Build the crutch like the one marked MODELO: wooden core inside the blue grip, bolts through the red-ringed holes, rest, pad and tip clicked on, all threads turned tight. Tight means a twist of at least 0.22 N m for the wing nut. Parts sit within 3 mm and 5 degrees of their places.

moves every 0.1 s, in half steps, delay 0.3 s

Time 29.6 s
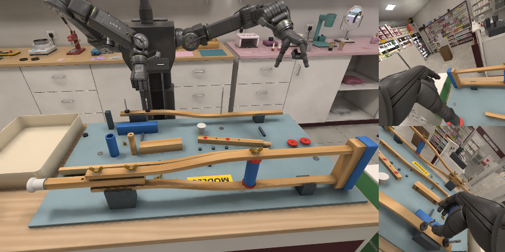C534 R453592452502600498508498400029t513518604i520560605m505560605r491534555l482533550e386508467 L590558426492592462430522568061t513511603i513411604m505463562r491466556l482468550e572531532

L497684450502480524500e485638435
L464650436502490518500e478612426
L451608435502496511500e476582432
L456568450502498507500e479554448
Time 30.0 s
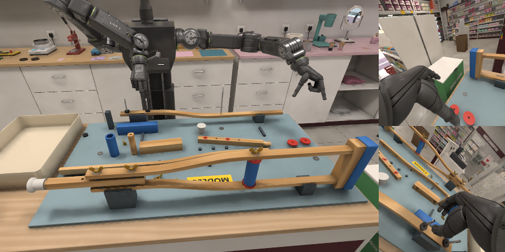C534 R452592452502600498508498400029t513518604i520560605m505560605r491534555l482533550e386508467 L611590427484587454411507546061t513511603i513411604m505463562r491466556l482468550e576560532

L470534472
hold
L494502500
hold
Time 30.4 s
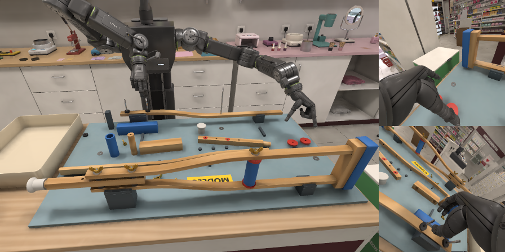C534 R452592452502600498508498400029t513518604i520560605m505560605r491534555l482533550e386508467 L604609417479587455410500543061t513511603i513411604m505463562r491466556l482468550e572576521

hold
hold
hold
hold
L497496503
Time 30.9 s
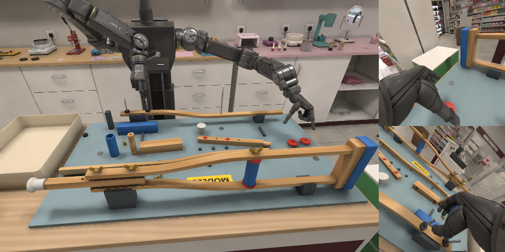C534 R452592452502600498508498400029t513518604i520560605m505560605r491534555l482533550e386508467 L603610416479587455410500543061t513511603i513411604m505463562r491466556l482468550e572577520

L496494505
hold
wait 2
L497516503t500498501i500502501
L497534501t500493501i500507501
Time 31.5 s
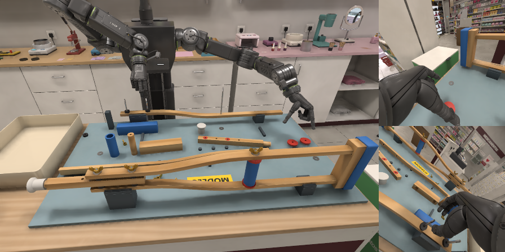C534 R452592452502600498508498400029t513518604i520560605m505560605r491534555l482533550e386508467 L603609416479587455410500543061t513511603i513411604m505463562r491466556l482468550e572577520

L497556501t500488501i500511501
L497566501t500488501i500512501
L497562503i500506500
L497552503t500496499i500505500
L499530504t500497498i500504500
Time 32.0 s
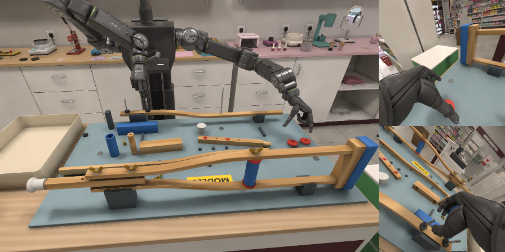C534 R452592452502600498508498400029t513518604i520560605m505560605r491534555l482533550e386508467 L603614416478587455410500543052t513505604i513419605m505463562r491466556l482468550e571579520

Lt500499500i500508500l501500499
Lt501479498i502526496m500500498r500500498l501499498
Lt500499500i500501500m499500500r501500500l500499500
Li499492500r500500501l500500501
